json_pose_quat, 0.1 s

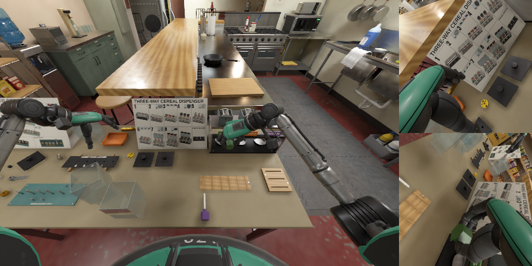R 456 -130 1012, 23 -3 -97, 0 100 -3, 27, tips 15 25 124, 24 67 126, 6 67 125, -10 42 56, -22 41 51. L 454 385 1066, 1 1 -100, -90 43 0, 96, tips 15 12 123, 21 -106 124, 4 -106 125, -13 -107 122, -28 -104 102. Base. Head 0 45. Camera 87 0 1457, 70 0 -71, 0 -100 0
{"right": {"position": [0.456, -0.130, 1.012], "rotation": [0.115, -0.004, 0.993, -0.014], "gripper": 0.027, "thumb": [0.015, 0.025, 0.124], "index": [0.024, 0.067, 0.126], "middle": [0.006, 0.067, 0.125], "ring": [-0.010, 0.042, 0.056], "little": [-0.022, 0.041, 0.051]}, "left": {"position": [0.454, 0.385, 1.066], "rotation": [0.006, -0.532, 0.847, 0.001], "gripper": 0.096, "thumb": [0.015, 0.012, 0.123], "index": [0.021, -0.106, 0.124], "middle": [0.004, -0.106, 0.125], "ring": [-0.013, -0.107, 0.122], "little": [-0.028, -0.104, 0.102]}, "base": [0.000, 0.000, 0.000], "head": [-0.001, 0.784]}

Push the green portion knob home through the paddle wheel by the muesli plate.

{"right": {"position": [0.493, -0.137, 1.028], "rotation": [0.118, -0.010, 0.992, -0.040], "gripper": 0.012, "thumb": [0.017, 0.041, 0.120], "index": [0.023, 0.057, 0.124], "middle": [0.006, 0.060, 0.123], "little": [-0.021, 0.041, 0.051]}, "left": {"position": [0.454, 0.386, 1.065], "rotation": [0.005, -0.532, 0.847, 0.001]}, "head": [-0.002, 0.783]}
